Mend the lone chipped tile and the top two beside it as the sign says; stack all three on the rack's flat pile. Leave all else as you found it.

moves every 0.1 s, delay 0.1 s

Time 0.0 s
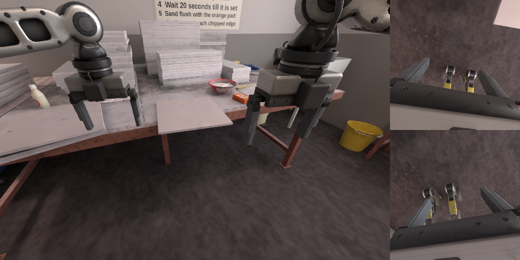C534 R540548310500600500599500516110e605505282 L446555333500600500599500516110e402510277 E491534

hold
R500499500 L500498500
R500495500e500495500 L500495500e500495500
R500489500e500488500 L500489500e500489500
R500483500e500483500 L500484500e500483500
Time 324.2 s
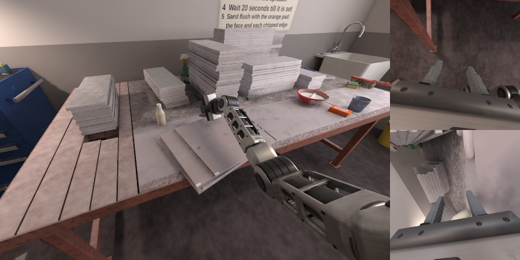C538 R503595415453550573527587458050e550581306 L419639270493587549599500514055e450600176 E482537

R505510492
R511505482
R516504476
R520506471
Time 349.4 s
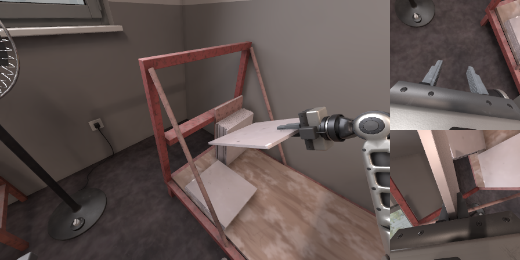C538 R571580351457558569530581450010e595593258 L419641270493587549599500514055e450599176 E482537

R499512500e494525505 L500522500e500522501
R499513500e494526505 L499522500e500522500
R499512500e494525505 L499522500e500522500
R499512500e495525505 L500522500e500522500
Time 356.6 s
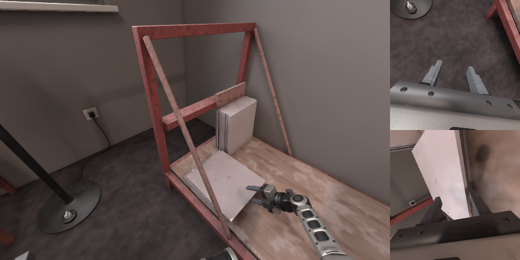C538 R565672347447563557542577453062e577605253 L419639270493587549599500514055e450600176 E482537

R490500510
R488498514
R486497515502499501497
R487496513
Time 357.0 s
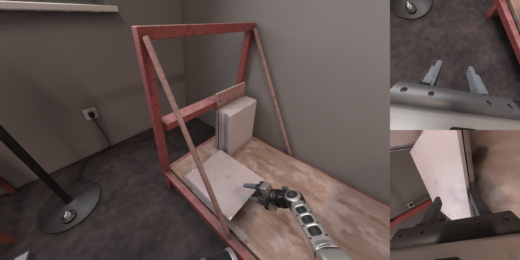C538 R563672350449565556544576451062e575605256 L419639270493587549599500514055e450600176 E482537

R492494507
R502483497503500503500
R511471488
R517458484501503501500
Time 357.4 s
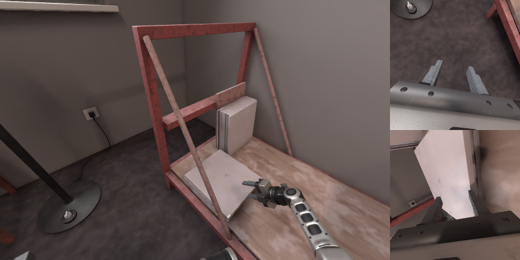C538 R562668350448564557543577453060e575605256 L419639270493587549599500514055e450600176 E482537

R515446489502506501497
R513441492502508502500
R513439493502508502500
R513438493502508501500
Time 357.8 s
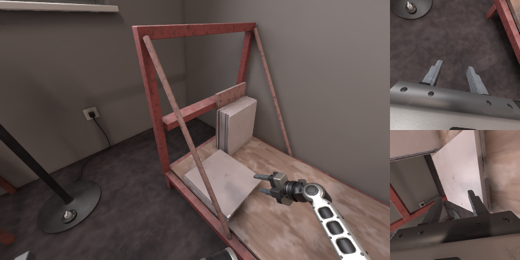C538 R569645346452562563537579451057e582603242 L419639270493587549599500514055e450600176 E482537

R513438494502508501500e508493484
R513438494502508501500e507494489
R513438494502508502496
R513439493502508502500
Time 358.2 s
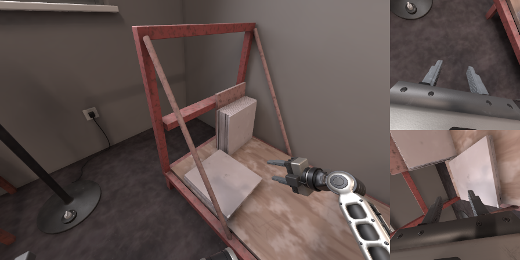C538 R574618343460559570530581449057e587599234 L419639270493587549599500514055e450600176 E482537

R513439494502508501500
R513439494502508501500
R513439494502508501500
R512438494502508501500
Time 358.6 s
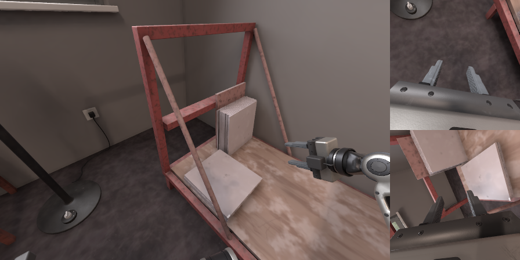C538 R580592340468557576522583448053e592596235 L419639270493587549599500514055e450600176 E482537

R511443494501507501497
R507465496501505501500
R503488499
hold
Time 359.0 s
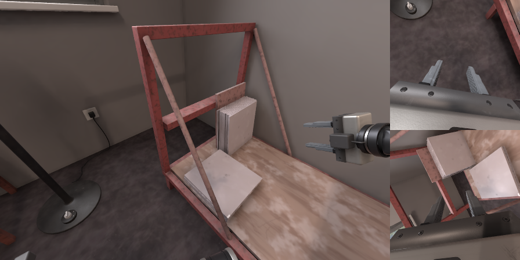C538 R584572338474555579517584448050e600591241 L419639270493587549599500514055e450600176 E482537

hold
hold
hold
R500499500 L500499500
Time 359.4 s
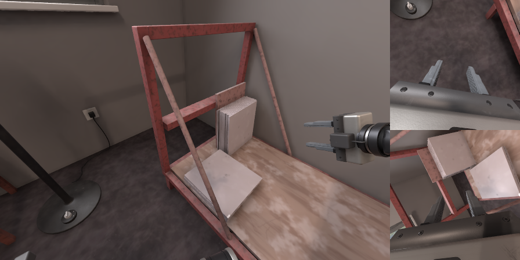C538 R584572338474555580517584448050e599592241 L419639270493587549599500514055e450600176 E482537

R500496500e500497500 L500497500e500497500
R500492500e500493500 L500493500e500493500
R500489500e500488500 L499489500e500488500
R500486500e500485499 L500485500e500485500
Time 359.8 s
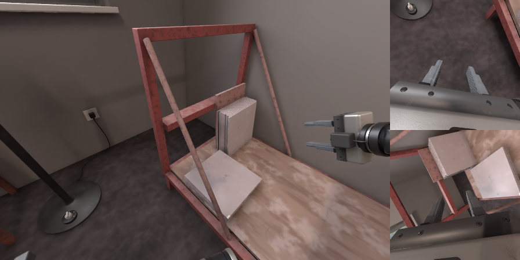C538 R584572338474555580517584448050e600592241 L419639270493587549599500514055e450601176 E482537

R500482500e500482500 L500482500e500482500
R500479500e501480501 L500478500e499480500
R500475500e502478503 L500475500e499480501
R500475500e502478503 L500475501e499480501
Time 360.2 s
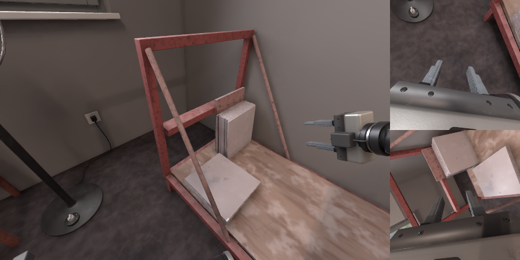C538 R584571338474555579517584448050e600592242 L419638270493587549599500514055e450601176 E482537

R500478500e501479501 L500478500e500479500
R500481500e500480499 L500481500e500479500
R500481500e499480499 L500481500e500479500
R500479500e500479500 L500478500e500479500
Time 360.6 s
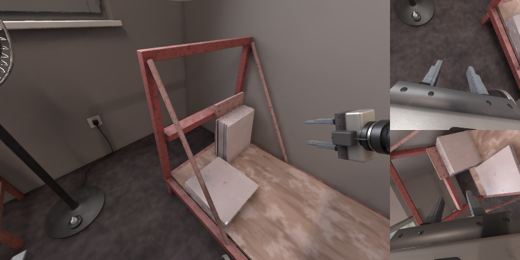C538 R584571338474555580517584448050e600592242 L419638270493587549599500514055e450601177 E482537

R500479500e500479500 L500479500e500479500
R500479500e500479500 L500480500e500479500
R500479500e500479500 L500479500e500479500
R500479500e500479500 L500479500e500479500
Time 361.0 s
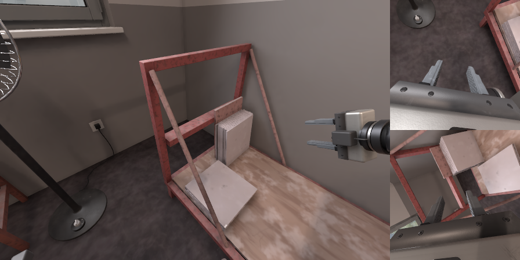C538 R584571338474555579517584448050e600592242 L419637270493587549599500514055e450601177 E482537

R500480500e499480500 L500480500e500479500
R500479500e500479500 L500480500e500479500
R500479500e500479500 L500479500e500479500
R500478500e500479500 L500478500e500479500
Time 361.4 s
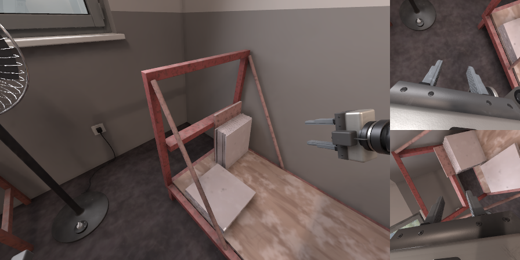C538 R584570338474555580517584448050e600592242 L419637270493587549599500514055e450601177 E482537

R500480500e500479500 L500479500e500479500
R500480500e500480499 L500480500e500479500
R500479500e500479500 L500480500e500479500
R500479500e500479500 L500480500e500479500
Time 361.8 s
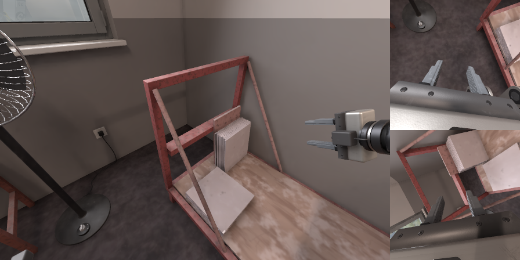C538 R584571338474555579517584448050e600592242 L419637270493587549599500514055e450601177 E482537

R500479500e500479500 L500479500e500479500
R500481500e499480499 L500480500e500479500
R500480500e499480500 L500479500e500479500
R500480500e500479500 L500479500e500479500
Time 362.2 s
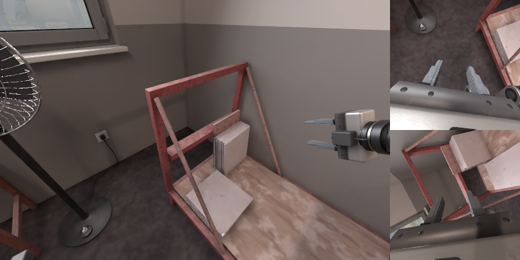C538 R584571338474555580517584448050e600592242 L419638270493587549599500514055e450601177 E482537

R500479500e500479500 L500479500e500479500
R500478500e500479500 L500479500e500479500
R500478500e500479500 L500479500e500479500
R500479500e500479500 L500479500e500479500
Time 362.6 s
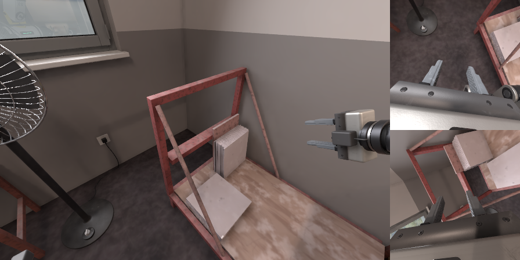C538 R584571338474555580517584448050e600592242 L419637270493587549599500514055e450601177 E482537

R500479500e500479500 L500479500e500479500
R500480500e500479499 L500480500e500479500
R500480500e500479500 L500480500e500479500
R500481500e499480499 L500481500e501479500
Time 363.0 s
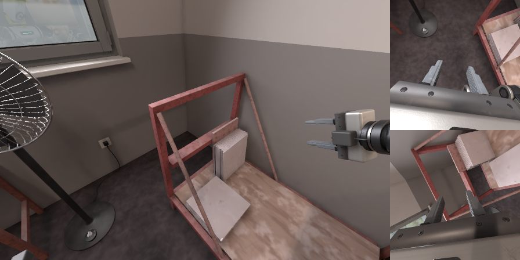C538 R584571338474555580517584448050e600592242 L419638270493587549599500514055e450601177 E482537

R500483500e498481498 L500483500e501479500
R500487500e497484497 L500487500e501481500
R500491500e498489498 L500491500e501487500
R500495500e500495499 L500495500e500494500
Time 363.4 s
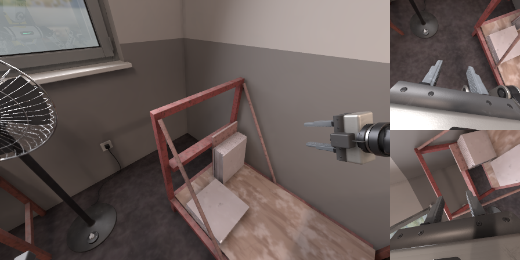C538 R584572338474555579517584448050e600592241 L419639270493587549599500514055e450601177 E482537

hold
hold
B499500500
B497500500
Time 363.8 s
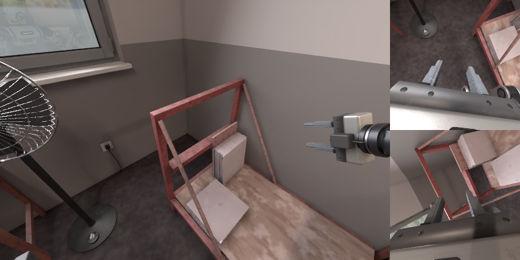C538 R584572338474555579517584448050e599592241 L419639270493587549599500514055e450600176 E482537

B493500500
B489500500
B485500500
B481500499
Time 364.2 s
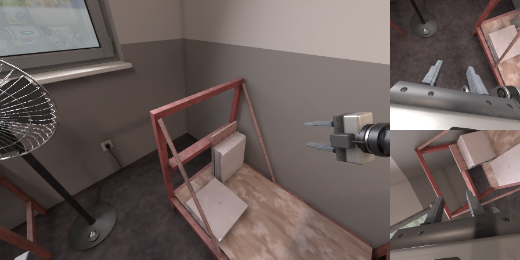C538 R584572338474555580517584448050e599591242 L419639270493587549599500514055e450600177 E482537

B477500499
B474500500
B471500500
B467500499
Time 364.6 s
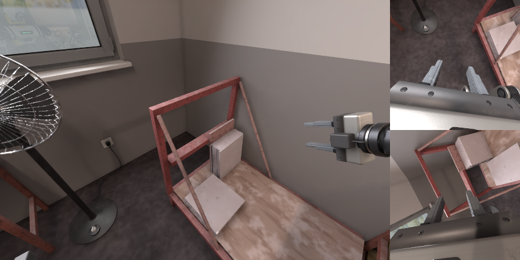C538 R584572338474555580517584448050e599591243 L419639270493587549599500514055e449600178 E482537

B463500499
B460500499
B457500500
B454500500
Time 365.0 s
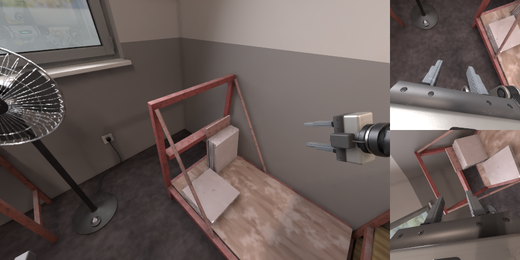C538 R584572338474555580517584448050e599591243 L419639270493587549599500514055e449600179 E482537

B450500499
B447500499
B445500499
B442500499
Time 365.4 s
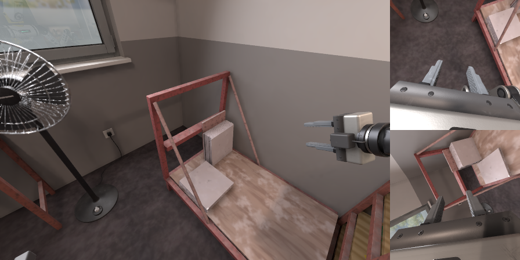C538 R584572338474555580517584448050e599591244 L419639270493587549599500514055e449600179 E482537

B440500499
B437500499
B435500499
B433500499
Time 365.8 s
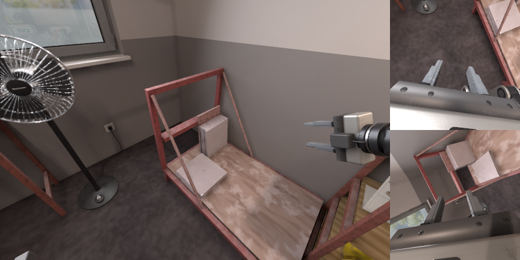C538 R584572338474555580517584448050e598591244 L419639270493587549599500514055e449600180 E482537

B432500499
B430500499
B428501498
B427501498
